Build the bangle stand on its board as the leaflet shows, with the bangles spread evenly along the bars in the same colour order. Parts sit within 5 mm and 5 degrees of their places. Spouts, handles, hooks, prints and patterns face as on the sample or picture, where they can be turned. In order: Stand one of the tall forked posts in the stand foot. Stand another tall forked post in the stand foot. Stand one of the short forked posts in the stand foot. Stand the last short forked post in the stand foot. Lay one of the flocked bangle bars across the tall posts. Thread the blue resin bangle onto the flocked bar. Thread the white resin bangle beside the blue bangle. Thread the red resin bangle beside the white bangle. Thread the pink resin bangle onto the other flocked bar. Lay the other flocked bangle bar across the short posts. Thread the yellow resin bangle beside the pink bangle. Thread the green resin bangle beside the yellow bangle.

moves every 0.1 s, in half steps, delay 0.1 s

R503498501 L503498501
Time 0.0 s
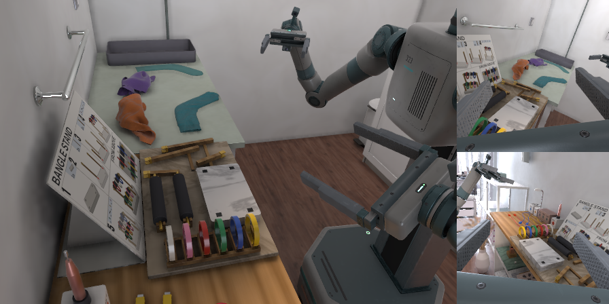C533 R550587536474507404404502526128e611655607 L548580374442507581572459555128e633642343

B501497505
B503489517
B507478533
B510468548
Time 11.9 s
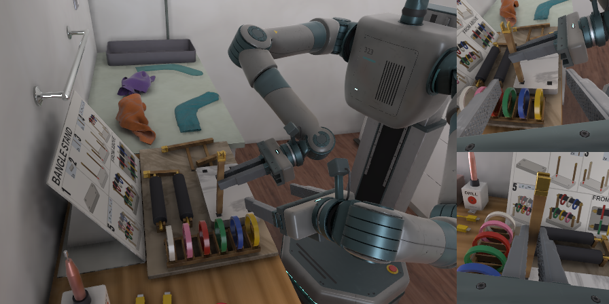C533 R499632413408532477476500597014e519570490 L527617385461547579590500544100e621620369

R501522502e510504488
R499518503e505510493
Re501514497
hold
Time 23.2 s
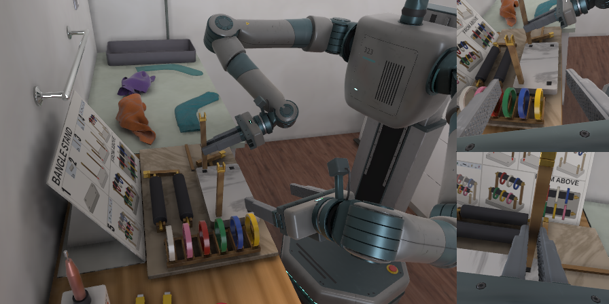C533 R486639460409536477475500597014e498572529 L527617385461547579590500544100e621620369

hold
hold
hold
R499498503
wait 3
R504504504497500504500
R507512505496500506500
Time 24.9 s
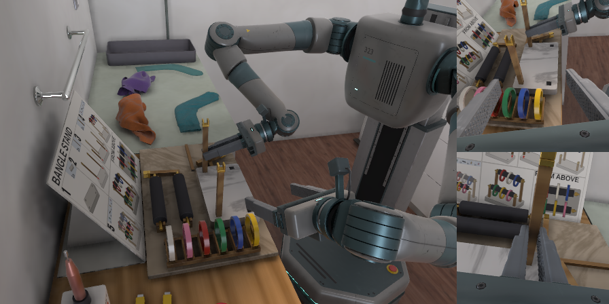C533 R487644460408531477476500597014e499577526 L527617385461547579590500544100e621620369

hold
R499510503
R499516503
R498524501
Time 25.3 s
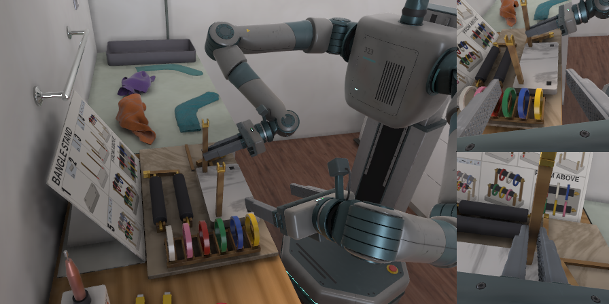C533 R487644460408532477476500597014e499577526 L527617385461547579590500544100e621620369

R498528501
R496528502
R496526502
hold
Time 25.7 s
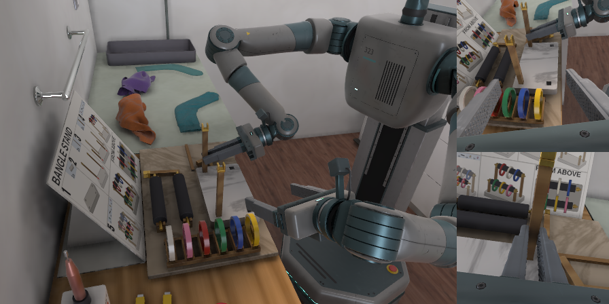C533 R487648460408532477476500597014e499580526 L527617385461547579590500544100e621620369

hold
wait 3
R498512501
R499508503
R499504503
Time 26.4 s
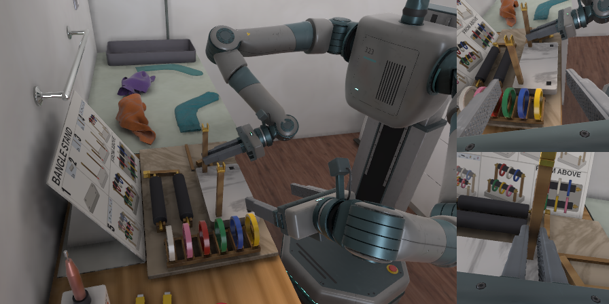C533 R487648460408531477476500597014e499580526 L527617385461547579590500544100e621620369

R501502502501500497527
hold
R501500502
hold
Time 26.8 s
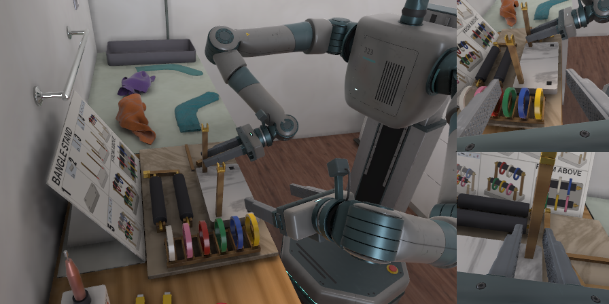C533 R487648460408532477476500597041e499580526 L527617385461547579590500544100e621620369

R504494504
R512494505e501488493
R522492509499500498500e505478479
R537478511500500496500e508462476 Le492498502
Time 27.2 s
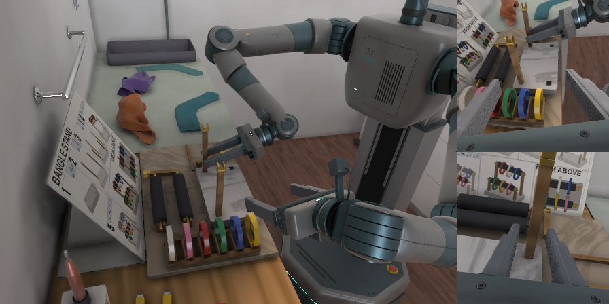C533 R487648460408532477476500597041e499580526 L527617385461547579590500544100e621620369

R547462512502500490500e504456489
R539430511504502478500e499426516
R528406511508502467500e501376538
R521386510509502460500e504350561
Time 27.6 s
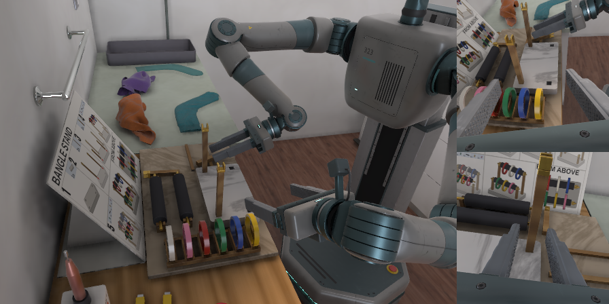C533 R494642462410538477476500597041e500571524 L527617385461547580590500544100e621620369

R518380509509502455500e508356579
R510386506510502453500
R497398504510502453500
R475422499510502453500
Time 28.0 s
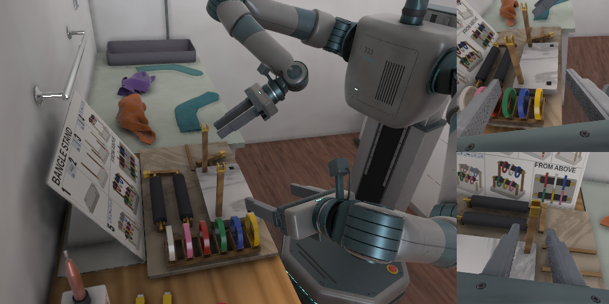C533 R497622463423561482477501597041e501546536 L527617385461547580590500544100e621620369

R453446497509502455500e494490572
R426476490509502455500
R405500490509500455500
R394526489509500455500
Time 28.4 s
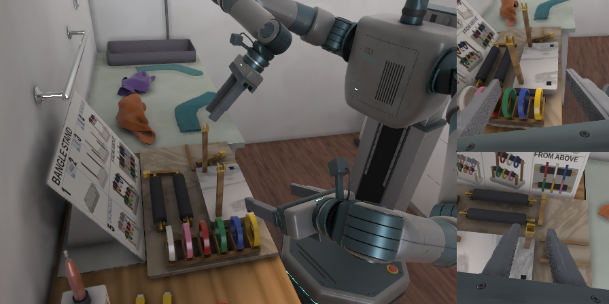C533 R490611462443581487479501598041e500541550 L527617385461547579590500544100e621620369

R392544490507500456500
R401566494508502458500
R412582499508502458500
R428598505510502457500
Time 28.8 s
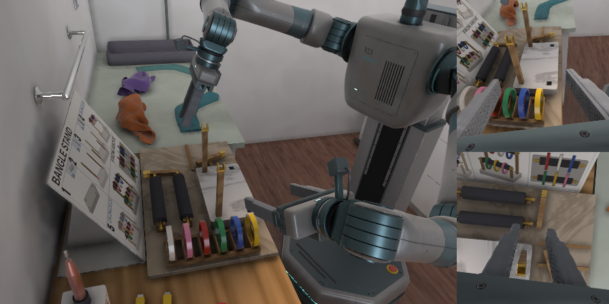C533 R471617460468595492480501598041e498550550 L527617385461547579590500544100e621620369

R442612509510500457500
R453618513509500460500
R460616514508500462500
R471606514507502470500
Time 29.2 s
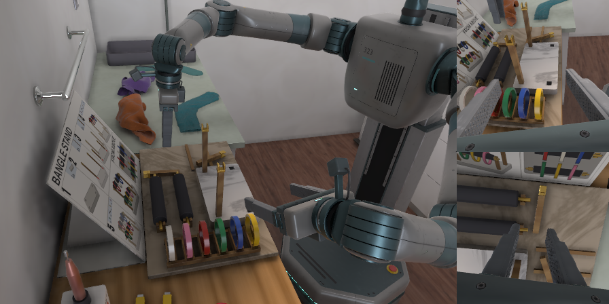C533 R459636460495600498481501598041e496564540 L527617385461547579590500544100e621620369

R483592511507502479500
R495570507504500489500
R501548506
R503526505500500500500
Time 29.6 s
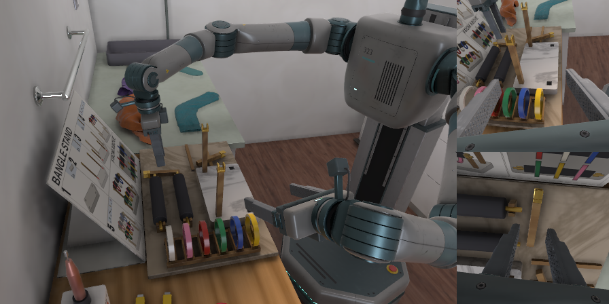C533 R455653462512599502482500598041e498577529 L527617385461547579590500544100e621620369

hold
hold
hold
hold
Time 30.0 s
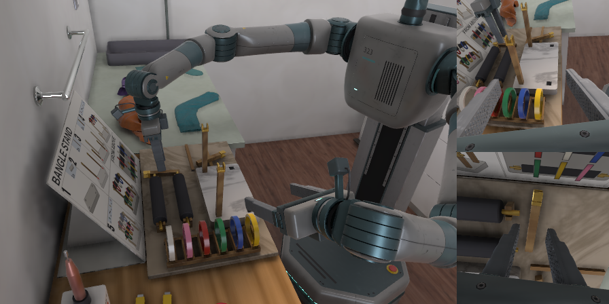C533 R455656462512599502482500598041e498579529 L527617385461547579590500544100e621620369

hold
hold
R504496503
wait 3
R504508503500500500492
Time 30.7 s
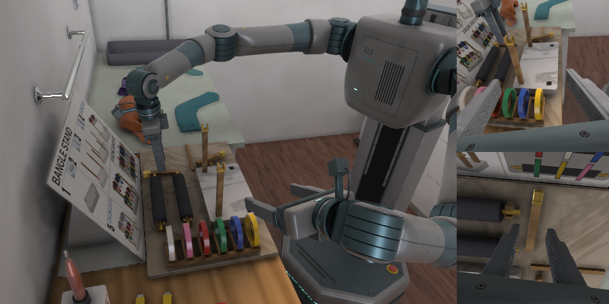C533 R455656462512599502482500598041e498579529 L527617385461547579590500544100e621620369

R504516503
R505532502
R505538502
R506538504
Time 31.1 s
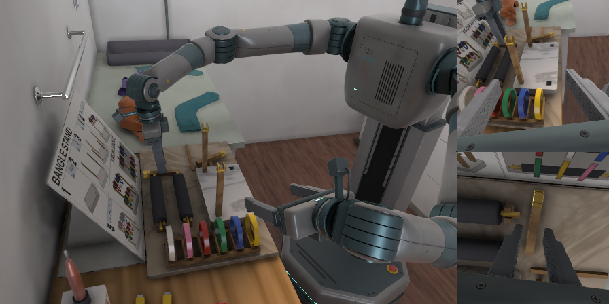C533 R455660462512599502482500598033e498580529 L527617385461547579590500544100e621620369

R506530504
hold
R504506503
hold
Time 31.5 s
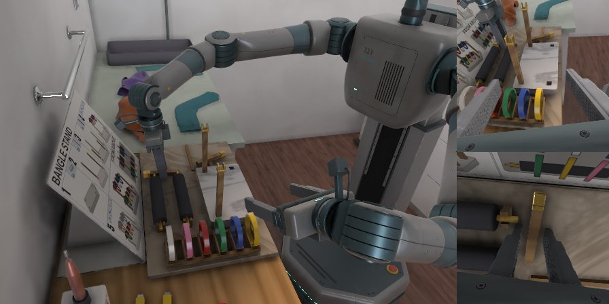C533 R456665462512599502482500598033e498584529 L527617385461547579590500544100e621620369

R504498503500500500468
hold
hold
hold
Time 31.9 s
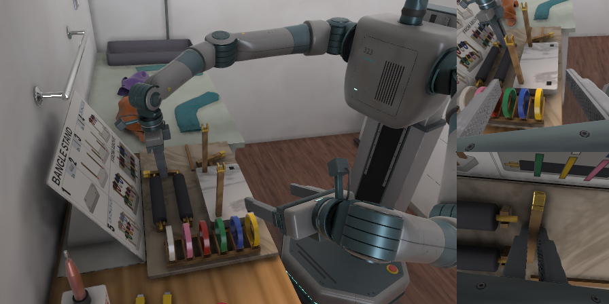C533 R456665462512599502482500598014e498584529 L527617385461547579590500544100e621620369

R501496502
R501486502
R503472501499500503500
R507450496499500507500
R511428490497500513500
R517406480494500523500
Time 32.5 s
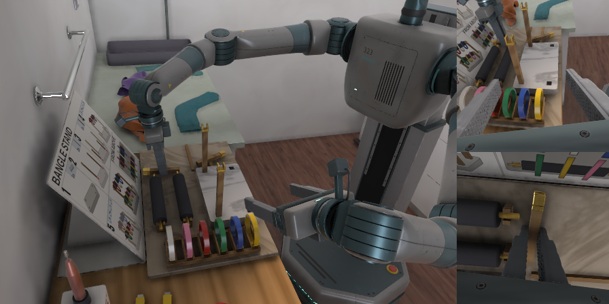C533 R456661462510599502482500598014e497581530 L527617385461547579590500544100e621620369

R523390470491498531500e494416532
R533386463490498538500e498414532
R540390460491498540500
R551414454490498543500
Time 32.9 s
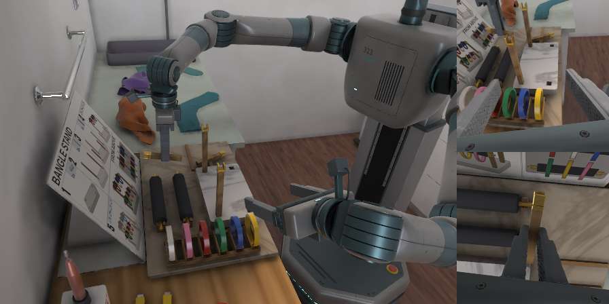C533 R459644457492600498481501598014e496567538 L527617385461547580590500544100e621620369

R561438452491498545500
R574472447491498545500
R584496444490498543500
R594520442490498543500
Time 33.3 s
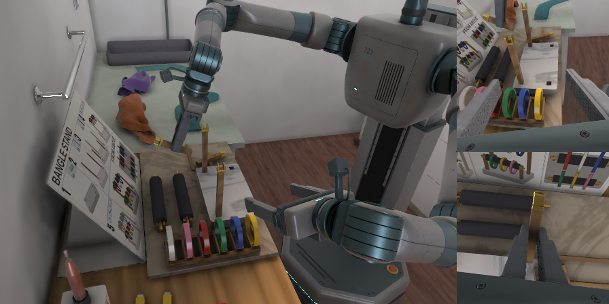C533 R469632448466594492480501598014e498556538 L527617385461547580590500544100e621620369

R598530442489500544500
R602534440489500544500e531516393
R601534442489498546500e543522376
R597528444491498545500e550528372
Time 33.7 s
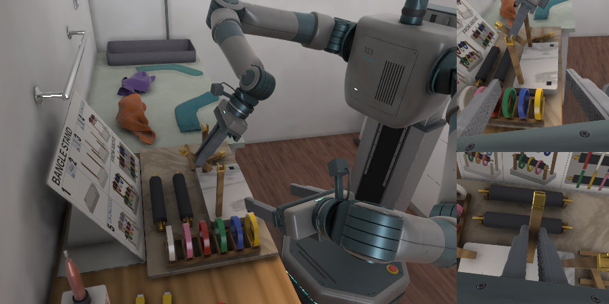C533 R486636438442580486479501598014e501556525 L527617385461547579590500544100e621620369

R589522451491498545500e557536373
R579512456489500546500e562538379
R571504462489500546500e565540389
R563496466489498546500e570538395
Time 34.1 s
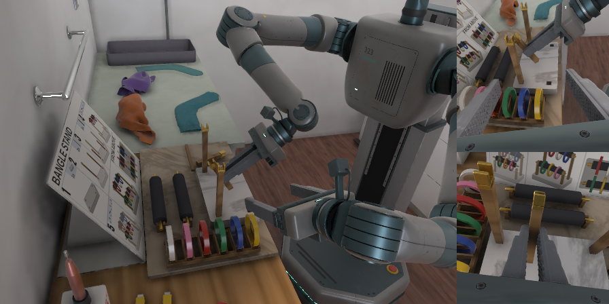C533 R502641428422560482477501597014e511561502 L527617385461547580590500544100e621620369

R559490470489498546500e574536402
R556486474489498546500
R553486476490500543500
R546496479492500538500
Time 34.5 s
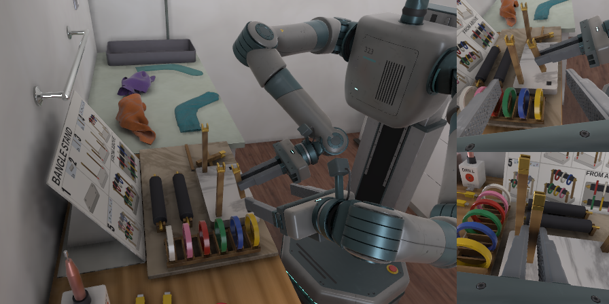C533 R513640422409535477476501597014e524567485 L527617385461547580590500544100e621620369

R537508484493500530500e568540439
R522520491496498520500e545528461
R513524498e529522477
R504518503
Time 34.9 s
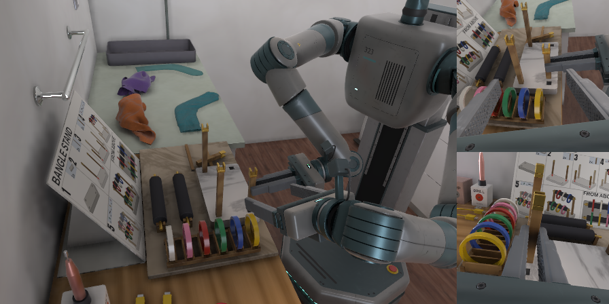C533 R520641418404515476476500597014e535574474 L527617385461547579590500544100e621620369

hold
hold
R499500503
hold
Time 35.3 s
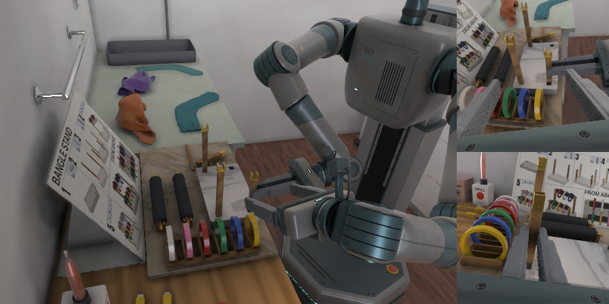C533 R520643418404514476475500597014e536576473 L527617385461547579590500544100e621620369

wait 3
R499498503
hold
hold
R499506503497502499500
R499514503
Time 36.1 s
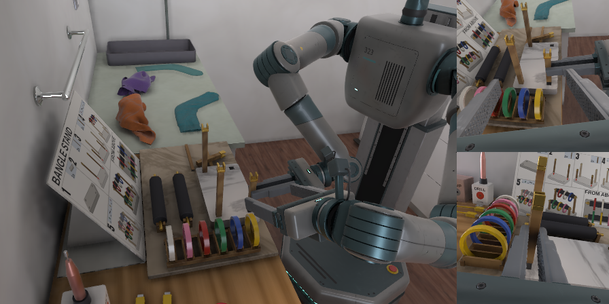C533 R520644418404514476475500597014e536576473 L527617385461547579590500544100e621620369

R499522503
R499522503
R499520503
R501518502
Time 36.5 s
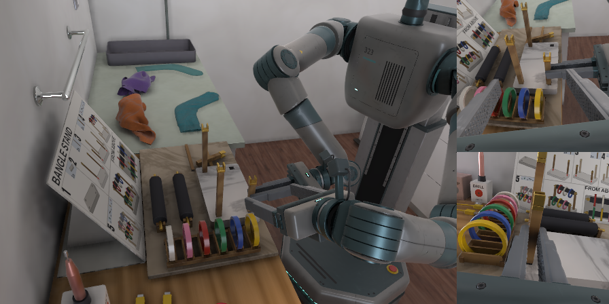C533 R519647418404515476476501597014e536579473 L527617385461547579590500544100e621620369

hold
hold
hold
R499512503
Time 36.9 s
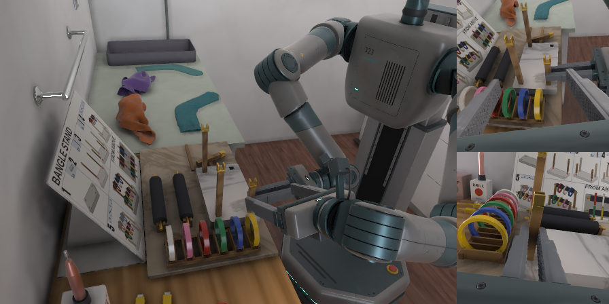C533 R520649418404513477476501597014e537581472 L527617385461547579590500544100e621620369

R499518503
R498526501
R496530502
R496530502
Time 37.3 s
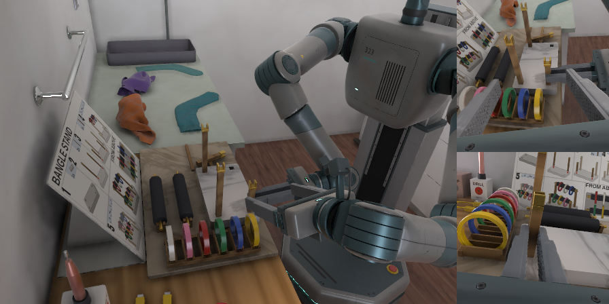C533 R520651418404513476476501597014e537582472 L527617385461547579590500544100e621620369

R496528502
R496520502
R496518502
hold
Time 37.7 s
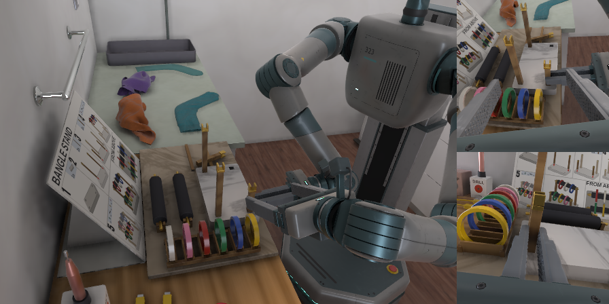C533 R519653418404512476476501597014e538584472 L527616385461547579590500544100e621620369

hold
R496514502
R499510503
R499506503
R499502503502500495527
hold
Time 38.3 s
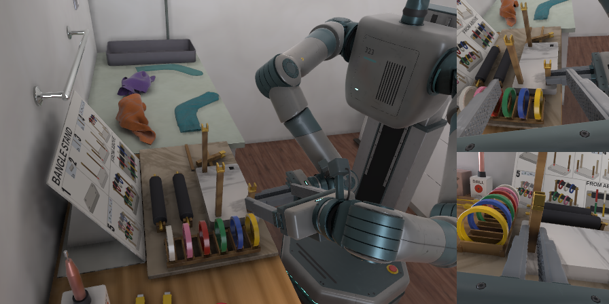C533 R519653418404513476476501597014e538584472 L527617385461547579590500544100e621620369

hold
R504494503
R506494504
R512496505
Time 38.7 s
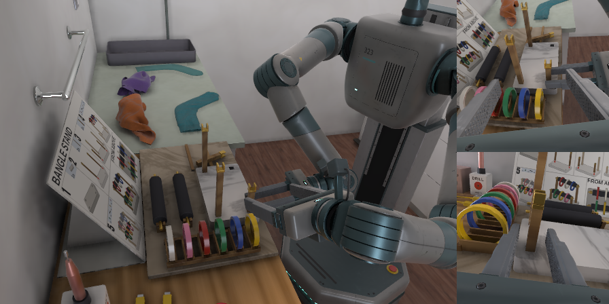C533 R519653418404515477476500597041e537584473 L527617385461547579590500544100e621620369

R523496511e510498493
R537494524501498497500e516484487
R543490541504496494500e516462487 Le496498502
R526490570507492483500e480444514 Le498498501
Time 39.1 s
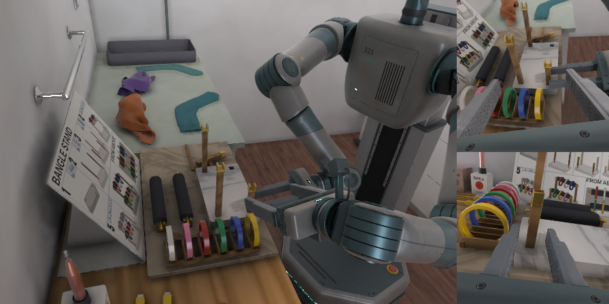C533 R523653419404516476476500597041e538583471 L527617385461547579590500544100e621620369

R499490597512488474500e438434549
R470492614515484468500e404426584
R454494622518484464493e393418608
R448494623517482462500e394410627
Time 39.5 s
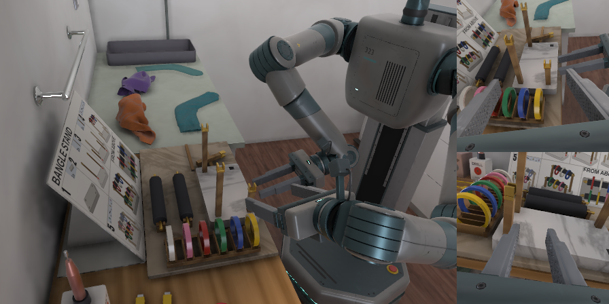C533 R524651434409529471469498595041e531572478 L527617385461547580590500544100e621620369

R449494622517482462500
R451492621519482461500
R452494623519482461500e417410685
R453496624519482461500e433410700
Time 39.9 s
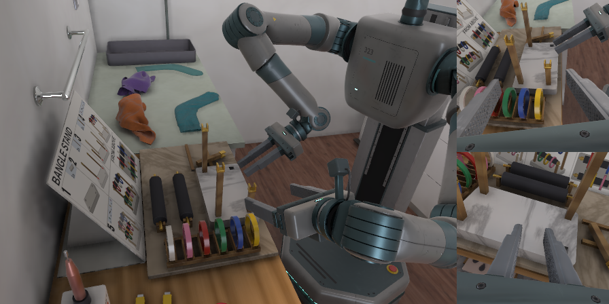C533 R515650455422552465457496590034e512556502 L527617385461547580590500544100e621620369

R457500624517482462500e450418711
R461504623515482463500e468430713
R465510616514484466500e483454710
R468520592513488473500e487488674
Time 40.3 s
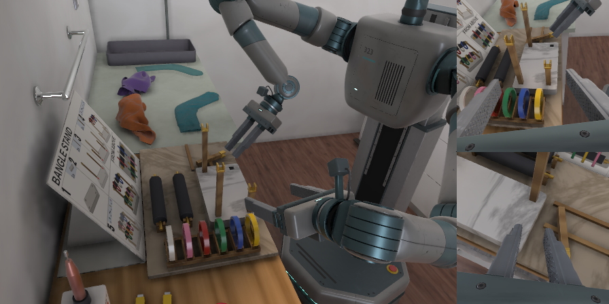C533 R507650476440572464447498584034e502541538 L527617385461547580590500544100e621620369

R472530559510492479500e490520626
R476532523e487534567
R482528505502498495500e488536530
R490516498e493524508
